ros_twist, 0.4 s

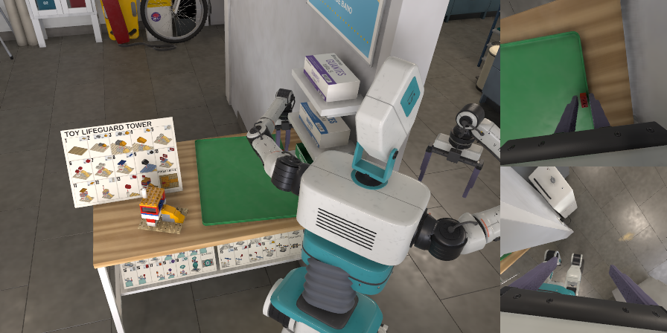R 330 -174 303, 0 0 -100, 0 -100 0, 128. L 522 507 29, -9 -8 -99, 65 -76 0, 27. Base. Camera -912 -221 1246, 65 41 -64, 54 -84 2

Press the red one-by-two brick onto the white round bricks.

right_twist: {linear: {x: 0.000, y: 0.000, z: 0.000}, angular: {x: 0.00, y: 0.00, z: 0.00}}
right_gripper: {position: 0.128}
left_twist: {linear: {x: 0.000, y: 0.000, z: -0.001}, angular: {x: 0.00, y: 0.00, z: 0.00}}
left_gripper: {position: 0.000}
cmd_vel: {linear: {x: 0.000, y: 0.000}, angular: {z: 0.000}}
